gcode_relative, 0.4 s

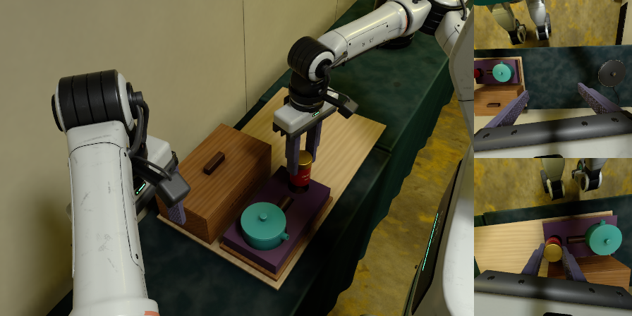R 408 -217 125, 0 -1 -100, 37 93 -1, 43. L 480 180 297, 0 0 -100, 0 100 0, 128. Base. Camera 208 391 814, 35 -59 -73, -88 -47 -4

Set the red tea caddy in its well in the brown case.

T1 G91 G1 X-0.6 Y6.1 Z-4.6 A0.0 B0.0 C0.0 S33.0
